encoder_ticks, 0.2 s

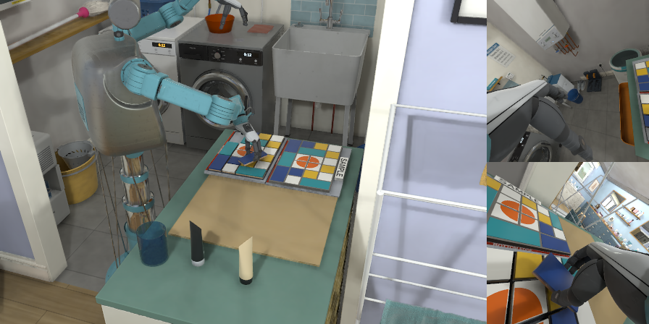R joints 70 42 -97 98 48 -107 146, 428 -332 69, 0 -10 -100, 7 -99 10, 48, tips 16 13 125, 21 77 125, 4 77 125. L joints 103 9 -55 72 55 -108 49, 538 62 497, 0 0 -100, -100 0 0, 96, tips 15 12 123, 21 -106 124, 4 -106 125. Torso joints 497. Base. Camera -360 -1849 1084, 38 77 -52, 89 -45 -1
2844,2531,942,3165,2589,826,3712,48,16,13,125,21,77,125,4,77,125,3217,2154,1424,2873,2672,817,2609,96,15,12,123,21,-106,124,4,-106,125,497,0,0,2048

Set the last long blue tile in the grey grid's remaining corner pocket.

2853,2427,918,3161,2556,809,3684,34,16,30,123,20,66,124,4,71,124,3217,2155,1425,2874,2672,817,2609,96,15,12,123,21,-106,124,4,-106,125,498,0,0,2048
